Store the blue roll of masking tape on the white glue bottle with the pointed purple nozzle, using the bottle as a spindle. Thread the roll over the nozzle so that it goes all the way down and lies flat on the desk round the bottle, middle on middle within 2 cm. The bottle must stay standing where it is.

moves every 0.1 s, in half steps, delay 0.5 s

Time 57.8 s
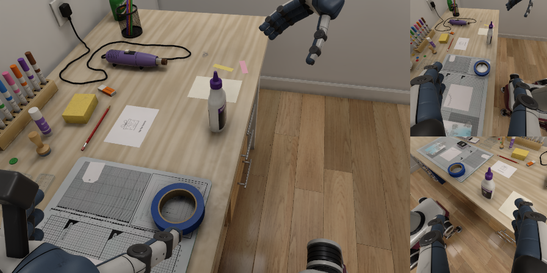C547 R540596411436568463451501587126t500425645i523574647m500574647r477574647e545496392 L466572287506562578599508487126t500576645i523426647m500426647r477426647e500501180

hold
R489496493
R473490482500498502500
R452484468500496504500
R435478457502494506500
R422474449501492510500e476476446
R414474445501490514500e476480446
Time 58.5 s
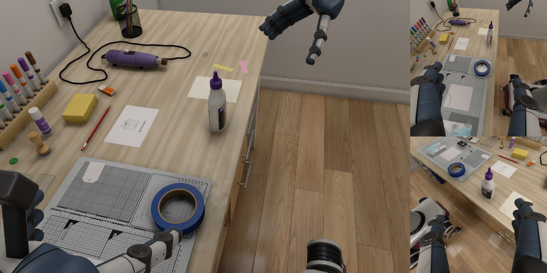C547 R538596410436567463451501587126t500425645i523574647m500574647r477574647e545496392 L466572287506562578599508487126t500576645i523426647m500426647r477426647e500501180

R412478443501488516500e478484450
R413484439501488516500e482486454
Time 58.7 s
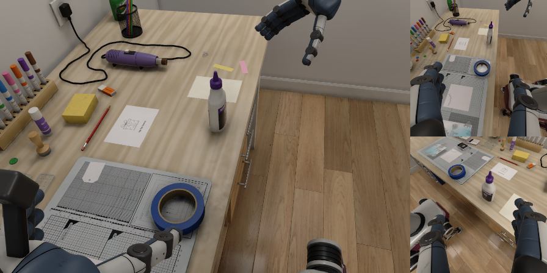C547 R535595407436567462449500586126t500425645i523574647m500574647r477574647e543494388 L466572287506562578599508487126t500576645i523426647m500426647r477426647e500501180

R415490435503488516500e481492458
R420500429503488516500e481498464
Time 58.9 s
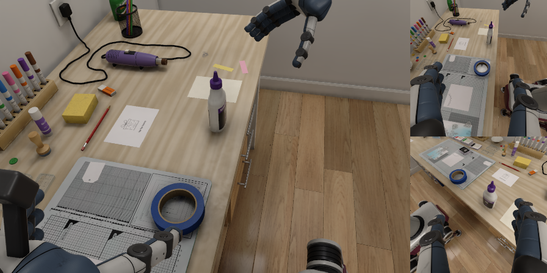C547 R527592402435565461447498585126t500425645i523574647m500574647r477574647e541491383 L466572287506562578599508487126t500576645i523426647m500426647r477426647e500501181

R426512426501488516500e476508472
R432524422501490514500e472518478
